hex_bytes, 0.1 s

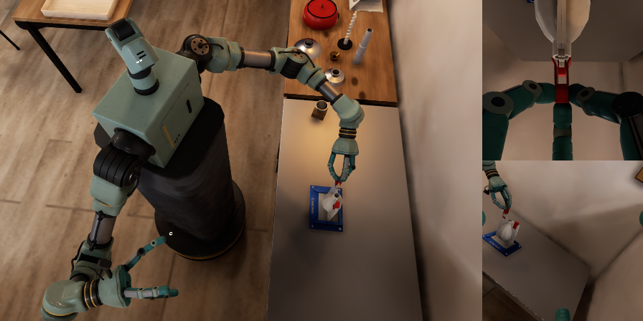R -204 798 94, 96 7 26, 26 4 -96, 142, tips 0 -82 147, 71 41 147, -71 41 147. L 334 1074 457, -10 60 -79, 89 41 20, 8, tips 0 12 146, 12 -7 145, -8 -5 144. Base. Camera 1290, -3 90 44, 100 3 0

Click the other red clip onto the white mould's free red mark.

800800800800800800000800800800800800800800800800800800800800800800F7A800800800800800800800800800800800800
